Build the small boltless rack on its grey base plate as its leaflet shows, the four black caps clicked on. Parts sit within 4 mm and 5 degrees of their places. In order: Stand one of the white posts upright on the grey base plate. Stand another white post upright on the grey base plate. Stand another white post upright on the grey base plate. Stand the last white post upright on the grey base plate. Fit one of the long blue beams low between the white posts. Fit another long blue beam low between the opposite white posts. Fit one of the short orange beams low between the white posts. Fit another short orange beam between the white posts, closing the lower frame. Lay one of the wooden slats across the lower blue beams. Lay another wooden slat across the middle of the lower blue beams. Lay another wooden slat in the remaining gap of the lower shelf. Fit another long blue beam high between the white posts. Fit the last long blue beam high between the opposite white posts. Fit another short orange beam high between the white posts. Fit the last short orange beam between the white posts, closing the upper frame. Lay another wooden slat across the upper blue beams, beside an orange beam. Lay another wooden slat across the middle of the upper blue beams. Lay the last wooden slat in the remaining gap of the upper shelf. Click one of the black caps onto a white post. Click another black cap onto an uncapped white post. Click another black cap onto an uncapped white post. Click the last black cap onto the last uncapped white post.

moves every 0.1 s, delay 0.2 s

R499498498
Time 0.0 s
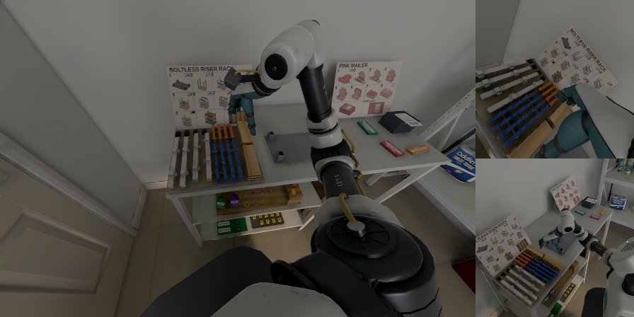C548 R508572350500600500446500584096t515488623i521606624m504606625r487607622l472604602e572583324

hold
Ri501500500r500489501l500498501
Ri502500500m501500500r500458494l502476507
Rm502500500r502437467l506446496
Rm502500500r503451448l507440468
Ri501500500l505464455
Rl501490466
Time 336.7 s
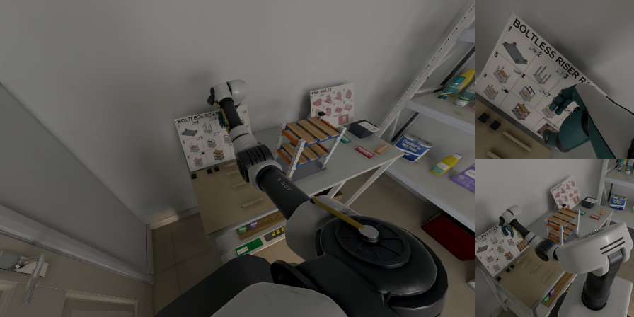C545 R487615418503599488453512587035t515522624i523572625m506572625r490540566l479539559e517587329

hold
hold
hold
hold
hold
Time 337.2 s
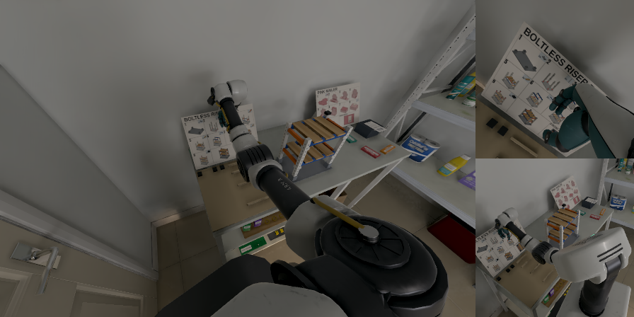C545 R486615417502599487453512587035t515522624i523572625m506572625r490540566l479539559e514587328

hold
hold
hold
hold
hold
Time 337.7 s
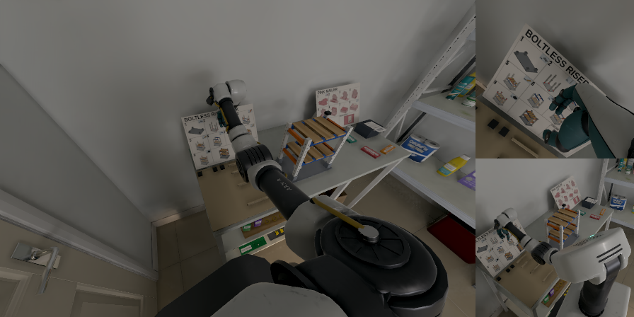C545 R486615417502599487453512587035t515522624i523572625m506572625r490540566l479539559e515587329

hold
R488507493501501500500
R478518487502502499500
R467530481502502499500
R464533478503502499500
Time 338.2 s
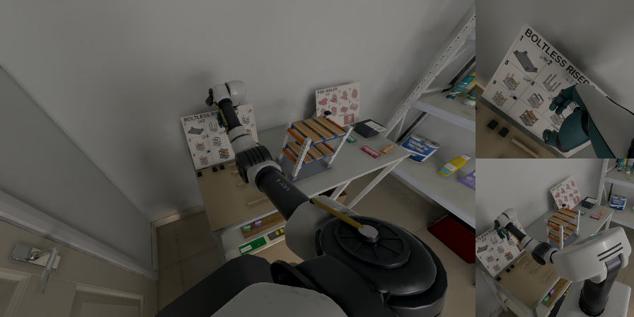C545 R481620415503599489454511588035t515522624i523572625m506572625r490540566l479539559e513589326

R461536474503502500500
R461537472504503500500
R461538470504503501500
R462538468504503501500
R464538467504503501500
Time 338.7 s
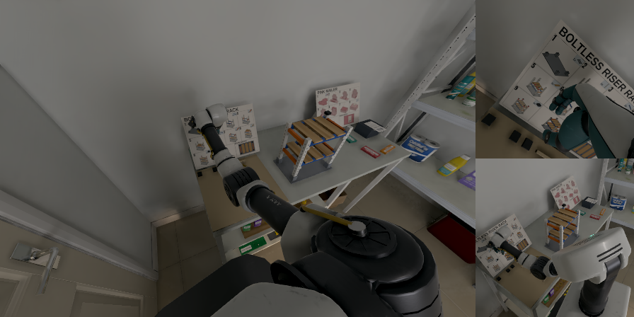C545 R465636404502600493457507590035t515522624i523572625m506572625r490540566l479539559e504602314

R466539467504503501500
R471539471504502501500
R478538476503501501500
R487534485
R494529492
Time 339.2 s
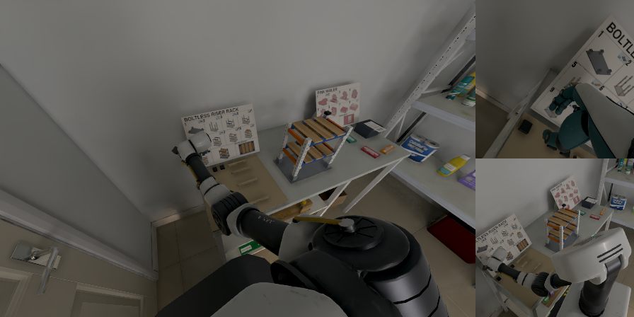C545 R450656390500600499461501592035t515522624i523572625m506572625r490540566l479539559e498612299

R498518498
hold
hold
R500497498
hold
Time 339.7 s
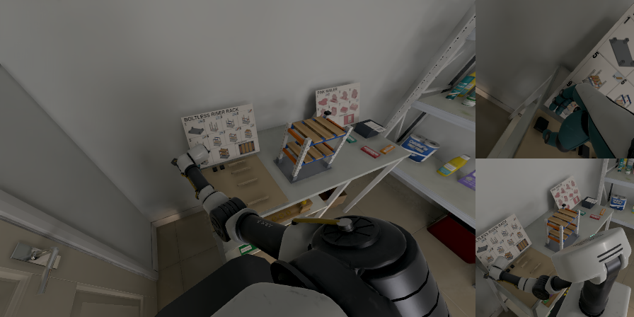C545 R449663390500600500461501592035t515522624i523572625m506572625r490540566l479539559e498612298

hold
R500504498
R500510497501500501500
R501516497
R500517498
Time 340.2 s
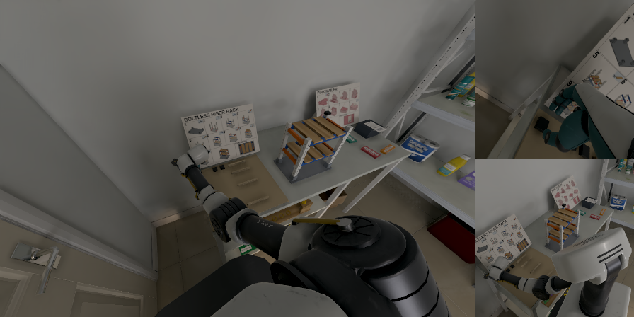C545 R449665389500600500461500592035t515522624i523572625m506572625r490540566l479539559e498613298

R500516499
R500513499t500505500i501496500m500495500
R500508499
R500504499t500505500i500496500m500495500
Rt500504500i500496500m500495500
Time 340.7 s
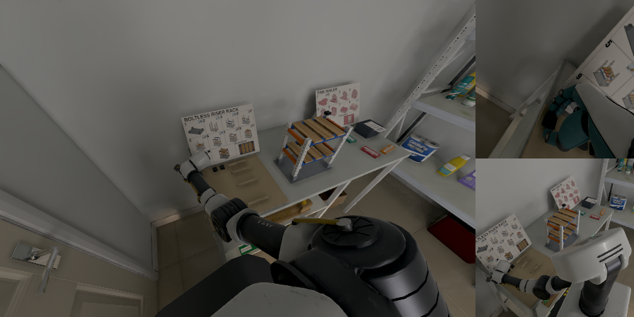C545 R449672389499600500461500592028t515526624i524569625m506568625r490540566l479539559e498613298

Rt500504500i500496500m500495500
Rt500501500i500496500m500495500
Ri499500500m500499499
Rt501510497i499497499m500496498r500500499l500500499
R500497499t502520494i499494498m500493497r500500497l500500497
R499490498t502524492i499490497m500490496
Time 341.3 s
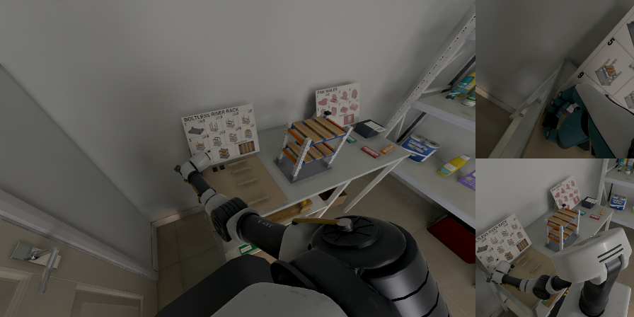C545 R449673389499600500461499592023t515527625i523565625m506564625r490540566l479539559e498613298

R500480499t501522493r500500497l501500497
R504471501i499489497m499488495r500500497
R511466505l501501498
R524464511499501499500t502521493r500500497l500500498
R534465516
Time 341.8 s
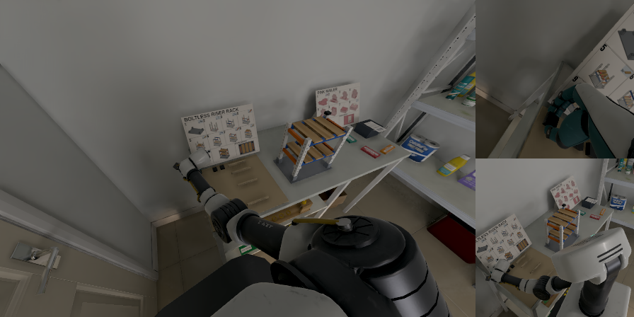C545 R450666390499600500461499592019t515530624i524565625m506564625r490540561l479540555e499614298

R543466520498501500500r500501497l500500498
R546468521
R549468521
R550468520499500500500r500501499l500501499
R550468518
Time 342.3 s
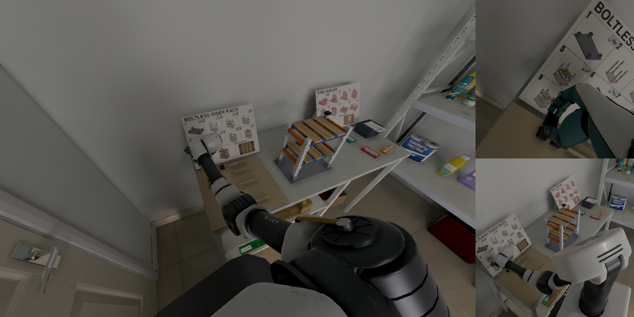C545 R467651398499600498462501593019t515530624i524565625m506564625r490541558l479540552e510614305

R550468517
R550468515r500501499l500501499
R551467515
R551467513499500500500
R551466512499499500500
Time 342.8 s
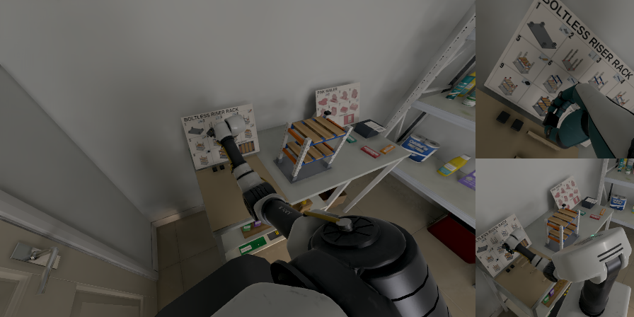C545 R491636407499600498462502592019t515530624i524565625m506564625r490542557l478541551e526611315

R551466510
R551466508
R551465506
R551465505
R550465504501500500500
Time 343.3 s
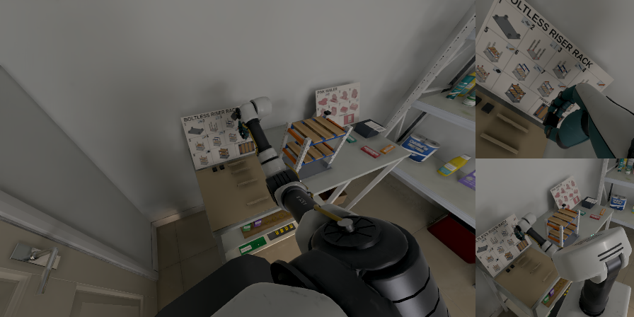C545 R515621413499600497461503592019t515530624i524565625m506564625r490542556l478542551e545603322

R551464503
R552464501501500499500
R552465499
R552466498501500500500
R551469496502500500500
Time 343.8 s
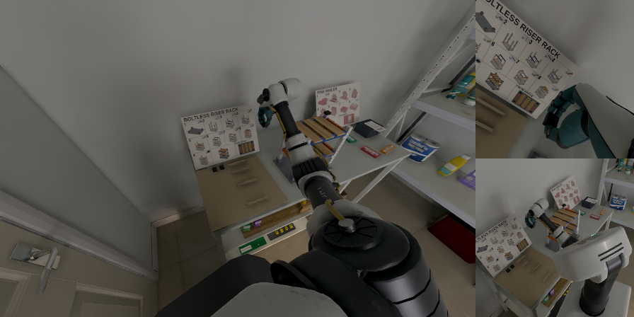C545 R542604416500600498461502592019t515530624i524565625m506564625r490542556l478542551e564592325

R548478495
R543490495
R528506496501500500500
R513517497
R502516498
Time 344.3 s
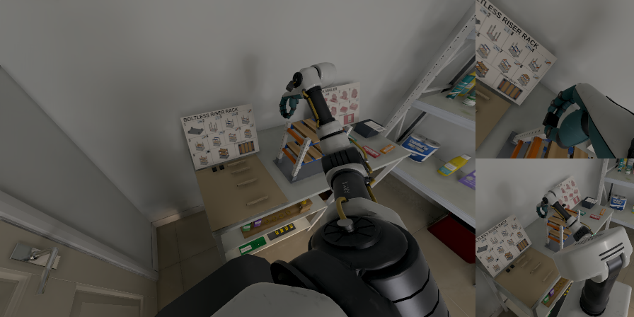C545 R563597415500600500461500592019t515530624i524565625m506564625r490542556l478542551e581583321

hold
hold
hold
hold
hold
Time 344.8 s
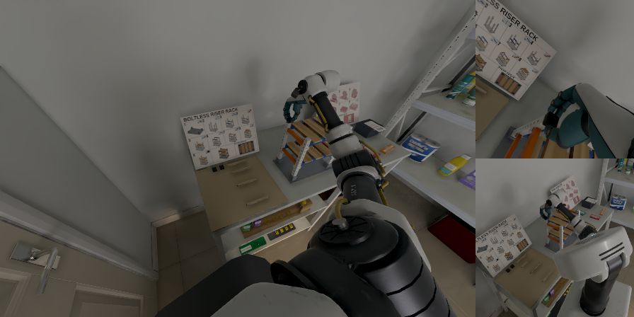C545 R564601415500600500461500592019t515530624i524565625m506564625r490542556l478542551e583583319

hold
R498498499
hold
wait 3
R499498499499499502500
R499499500499498503500
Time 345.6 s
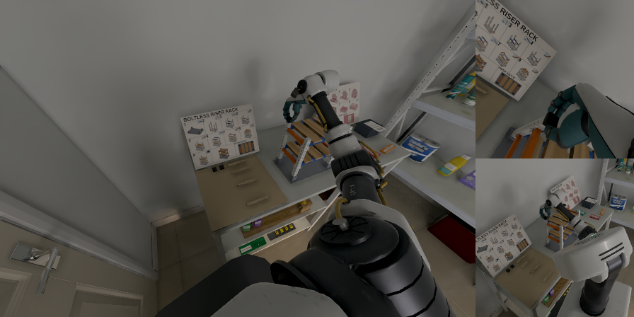C545 R564601415500600500461500592019t515530624i524565625m506564625r490542556l478542551e583584319

R499501500
R499503499
R499504498500499500500
R499504498
R500505498
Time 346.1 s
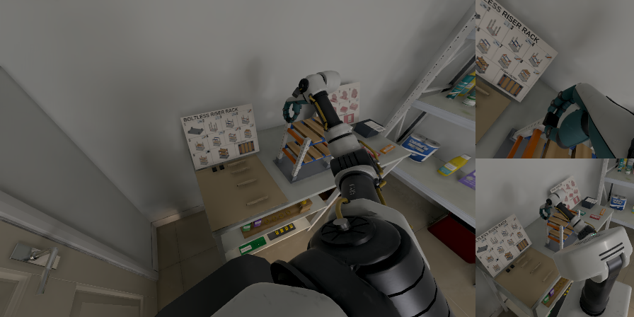C545 R563602415497600499459500591019t515530624i524565625m506564625r490542556l478542551e582584320

R500505498
R499505498
R499504498
R499504498
R499506498
